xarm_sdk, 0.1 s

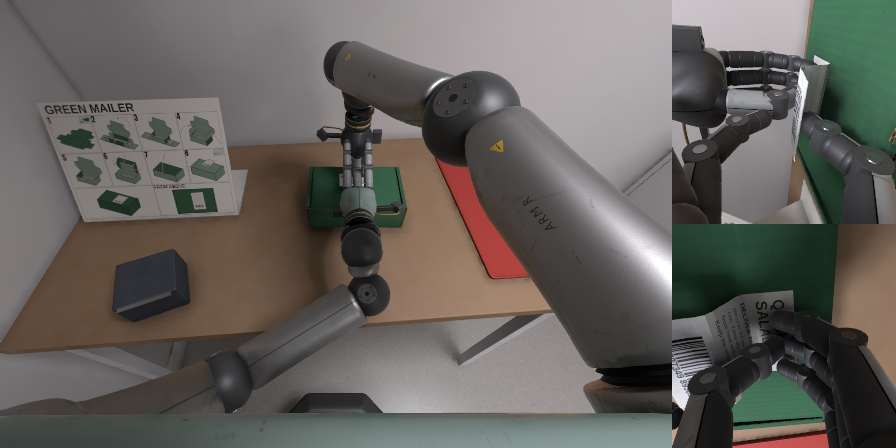R 703 -52 896, 4 0 -100, 100 -1 4, 0, tips 0 -8 143, 23 -1 145, 0 5 146, -23 -1 145. L 629 -49 932, 98 -1 -21, -21 0 -98, 21, tips 0 21 145, 23 -102 129, 0 -18 146, -23 -101 131. Base. Head 0 52. Camera 128 0 1407, 61 0 -79, 0 -100 0
right.set_servo_cartesian([703.3, -52.4, 895.7, 177.5, 0.3, 89.3])
right.set_gripper_position(0)
right.move_thumb(0.0, -7.7, 143.1)
right.move_index(23.0, -0.6, 145.1)
right.move_middle(0.0, 5.3, 145.6)
right.move_ring(-23.0, -0.7, 144.9)
left.set_servo_cartesian([628.7, -49.1, 931.7, -102.0, -0.2, -90.3])
left.set_gripper_position(139)
left.move_thumb(0.0, 20.7, 145.2)
left.move_index(23.0, -102.4, 129.4)
left.move_middle(0.0, -17.7, 146.5)
left.move_ring(-23.0, -101.1, 130.6)
base.move(0.0, 0.0, 0.0)
head.move(-0.1, 52.1)

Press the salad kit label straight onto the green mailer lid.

right.set_servo_cartesian([701.8, -52.0, 889.2, 177.9, 0.3, 89.4])
right.move_thumb(0.0, -0.7, 139.1)
right.move_index(23.0, -1.6, 144.1)
right.move_middle(0.0, 0.3, 144.6)
right.move_ring(-23.0, -1.7, 143.9)
left.set_servo_cartesian([626.8, -49.2, 930.7, -102.0, -0.2, -90.3])
left.set_gripper_position(137)
left.move_thumb(0.0, 19.8, 145.2)
left.move_index(23.0, -101.8, 130.4)
left.move_middle(0.0, -17.8, 146.4)
left.move_ring(-23.0, -103.1, 128.7)
base.move(0.0, 0.1, 0.0)
